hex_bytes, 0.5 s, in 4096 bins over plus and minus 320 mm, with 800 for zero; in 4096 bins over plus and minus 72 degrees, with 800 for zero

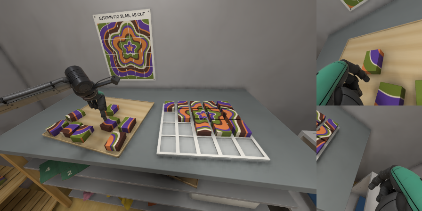R 471 165 134, 0 100 0, 31 0 95, 40, tips 15 9 124, 15 84 125, 6 44 74, -9 40 66, -21 39 60. L -265 300 441, 0 100 0, 35 0 -94, 45, tips 15 -7 124, 15 -89 126, 7 -44 74, -10 -40 66, -21 -39 59. Base. Head 18 21. Camera 390, -3 53 85, 100 6 0

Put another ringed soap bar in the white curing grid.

80080080080080080096880080080080080080080080080080080080080080080081281782F80880142F8AA8008218007FD7EA8007FA800804800800808803801809800800800800800
